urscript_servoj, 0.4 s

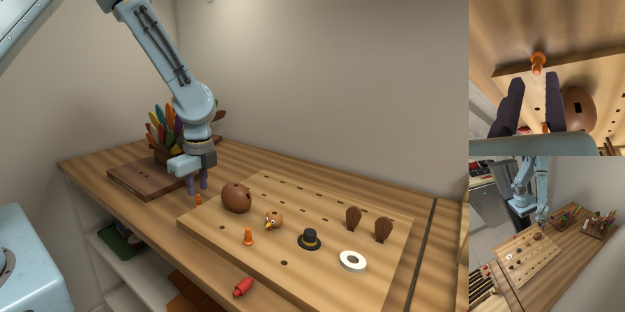R joints -12 39 -26 120 26 33 42, 495 -58 66, 0 -1 -100, 100 0 0, 27. Torso joints 574. Base. Camera 145 -482 363, 69 62 -38, 66 -75 -1
servoj([-0.2116, 0.6848, -0.4487, 2.0873, 0.4581, 0.5709, 0.7324])
rq_move(159)
set_torso([0.574])
set_base([0.000, 0.000, 0.0000])

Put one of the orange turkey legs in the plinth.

servoj([-0.1946, 0.7093, -0.4217, 2.0923, 0.4926, 0.5324, 0.7232])
set_base([0.000, 0.000, 0.0001])
